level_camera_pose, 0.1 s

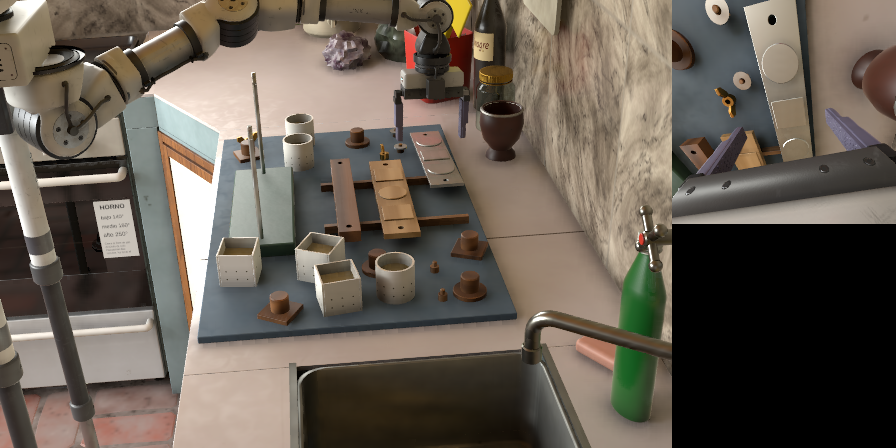R 143 693 1631, -3 100 -9, 99 4 10, 110. Base. Camera 767, -3 48 88, 100 6 0
R536673658497600491599504510110 B500500500

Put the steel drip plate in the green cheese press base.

R538673657498600493600502506110
